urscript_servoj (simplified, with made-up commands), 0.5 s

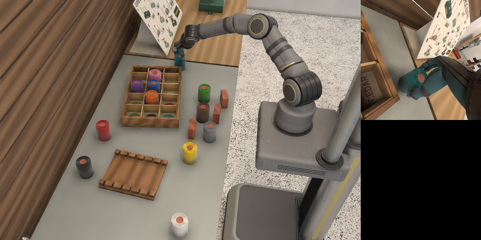R joints 54 59 35 69 108 -38 -115, 552 -366 861, 0 0 -100, 55 -84 0, 60, tips 13 3 104, 18 76 106, 3 76 106. Torso joints 540. Base. Camera 284 1014 1878, 13 -69 -71, -98 -19 0
servoj([0.9442, 1.0349, 0.6051, 1.1987, 1.8819, -0.6696, -2.0013])
rq_move(64)
set_thumb([0.013, 0.003, 0.104])
set_index([0.018, 0.076, 0.106])
set_middle([0.003, 0.076, 0.106])
set_torso([0.540])
set_base([0.000, 0.000, 0.0000])

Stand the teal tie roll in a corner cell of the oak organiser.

rq_move(107)
set_thumb([0.013, 0.008, 0.104])
set_index([0.018, 0.068, 0.106])
set_middle([0.003, 0.069, 0.106])
